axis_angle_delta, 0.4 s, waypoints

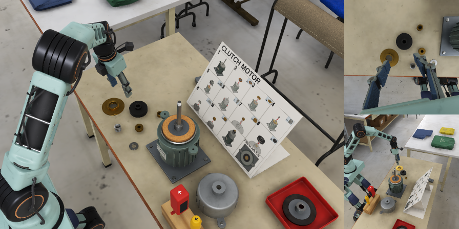R 454 325 173, 16 4 -99, 26 -96 0, 68. Base. Camera 140 -520 1130, 33 52 -79, 84 -54 0

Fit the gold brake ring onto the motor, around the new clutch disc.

position: -1.9 6.8 -11.3; rotation: -0.05 0.54 -0.84 18.1
